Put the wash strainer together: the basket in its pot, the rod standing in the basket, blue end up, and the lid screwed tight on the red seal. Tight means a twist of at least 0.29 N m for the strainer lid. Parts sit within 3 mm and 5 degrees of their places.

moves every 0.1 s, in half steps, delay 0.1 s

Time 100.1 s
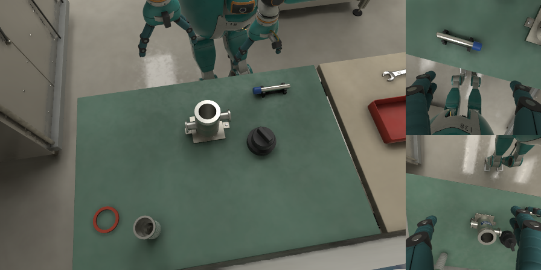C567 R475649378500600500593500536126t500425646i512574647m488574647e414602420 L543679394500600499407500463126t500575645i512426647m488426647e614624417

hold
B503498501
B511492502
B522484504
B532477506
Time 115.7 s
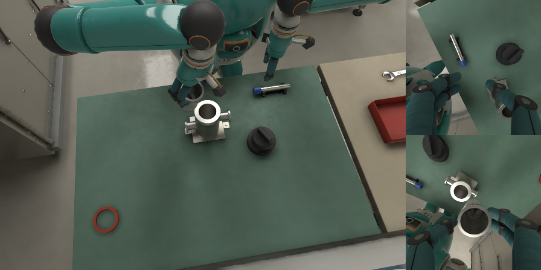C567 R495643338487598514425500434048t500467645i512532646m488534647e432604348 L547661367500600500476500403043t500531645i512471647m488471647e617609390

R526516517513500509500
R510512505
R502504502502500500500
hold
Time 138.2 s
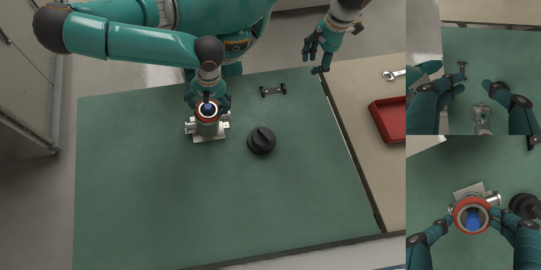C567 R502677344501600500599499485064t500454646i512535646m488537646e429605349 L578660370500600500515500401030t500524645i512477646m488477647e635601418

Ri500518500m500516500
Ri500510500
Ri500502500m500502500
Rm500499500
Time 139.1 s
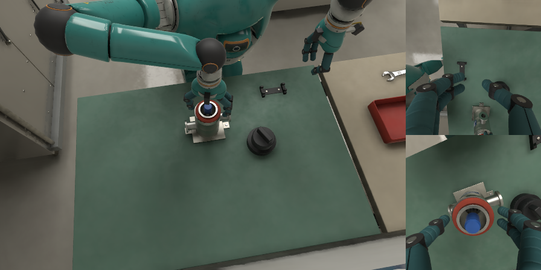C567 R502678344500600500599500486084t500449646i512551647m488550646e429605348 L578660370499600500515500401030t500524645i512477646m488477647e635601418

R500454500
R500436500
R500428500e495494508
R500432500e496500502
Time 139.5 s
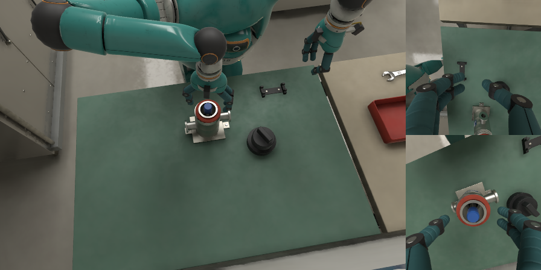C567 R502669344500600500599500485084t500449646i512550647m488550646e428603351 L578660370499600500515500401030t500524645i512477646m488477647e635601418

R500450500e502502498
R500468500e502500498
R500486500
hold
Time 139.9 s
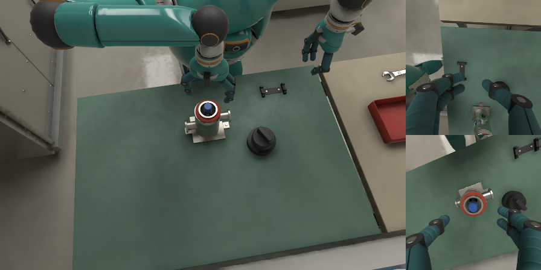C567 R502657344500600500599500485084t500449646i512550647m488550646e428603351 L578660370500600500515500401030t500524645i512477646m488477647e635601418

hold
R500500500
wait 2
R498498498
R496496498498502500500
R494494495498504500500
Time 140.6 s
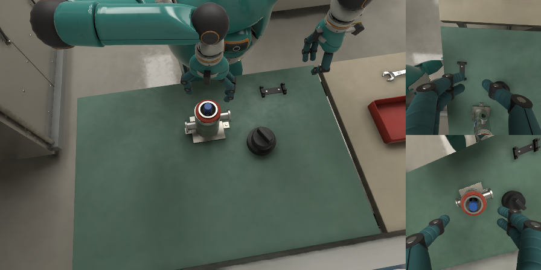C567 R502656344500600500599500485084t500449646i512550647m488550646e428603351 L578660370499600500515500401030t500524645i512477646m488477647e635601418

R494492495498506500500
R493490493496508500500e493494509
R489488493496508500500e489492513
R487486493496508500500e487494513
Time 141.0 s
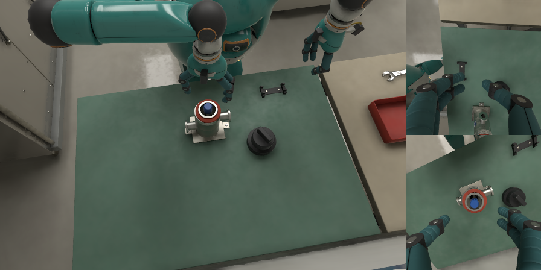C567 R501655343500600498598500481084t500449646i512550647m488550646e427602352 L578660370499600500515500401030t500524645i512477646m488477647e635601418

R487484493494510497500e486496515 L500500500
R485482490494512497500e484496514
R483480490494514497500e484496514
R481478490494514497500e482496516
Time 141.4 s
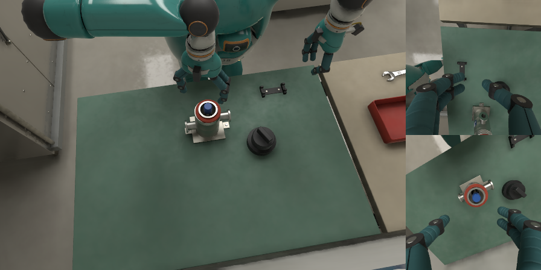C567 R498651341501600495596497474084t500449646i512550647m488550646e424601355 L578660370499600500515500401030t500524645i512477646m488477647e635601418

R479480490494514497500e482500518
R479476490492516495500e480500518
R477474491492516495500e478502518
R475474491494516495500e478502520
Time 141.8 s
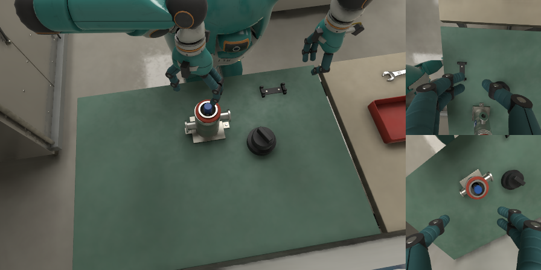C567 R493646338504599490593493463084t500449646i512550647m488550646e419601359 L578660370499600500515500401030t500524645i512477646m488477647e635601418

R475478491497518494500e476506517
R477476493495518491500e476508517
R475474493495518491500e476510517
R475476493497518492500e476514514
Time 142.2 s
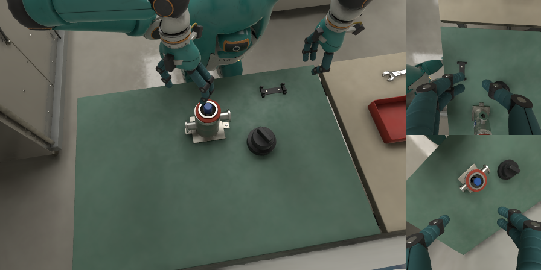C567 R488641336507599485587486452084t500449646i512550647m488550646e414602363 L578660370499600499515500401030t500524645i512477646m488477647e635601418

R474476495497518490500e477514512
R474478495497518490500e477516512
R476480497499516488500e479518510
R480480498499516488500e479522506
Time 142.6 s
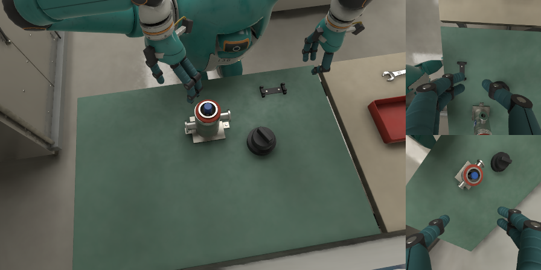C567 R482635335513597481578479441084t500449646i512550647m488550646e408606366 L578660370499600499515500401030t500524645i512477646m488477647e635601418

R480480498499516488500e482522502
R482484498501514488500e484522500
R484484498501512488500e486524496
R488486501503512488500e489524493
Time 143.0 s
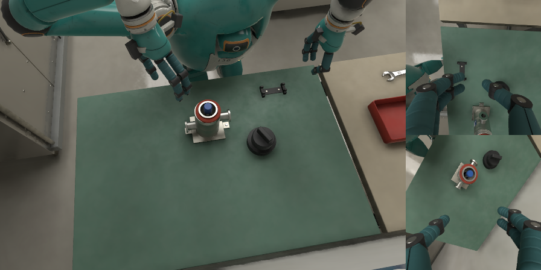C567 R478631335520596480568472432084t500449646i512550647m488550646e404611366 L578660370499600499515500401030t500524645i512477646m488477647e635601418

R490486501503510488500e491522491
R494486501503508488500e493522487
R496486502503508488500
R500486502505508490500
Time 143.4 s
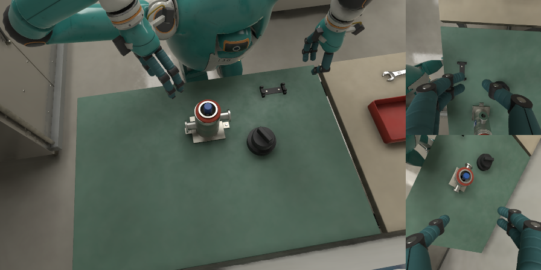C567 R476628335527594480560467427084t500449646i512550647m488550646e402617364 L578660370499600500515500401030t500524645i512477646m488477647e635601418

R502488502505506490500e504514484
R506486505503504492500e509516475
R510486503503502492500e511512473
R510484505503502494500e513506475
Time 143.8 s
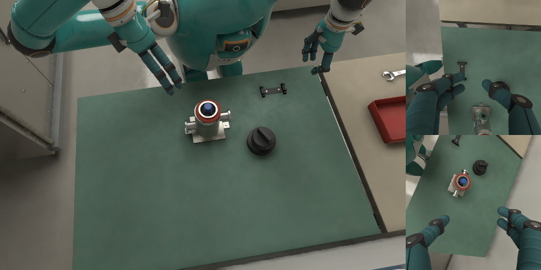C567 R477625335533593482554466423084t500449646i512550647m488550646e403620359 L578660370500600500515500401030t500524645i512477646m488477647e635601418

R511484507502502496500e517500476
R517484510502500496500e521500472
R527482515503500494500e526498469
R546482525505498492500e539496456
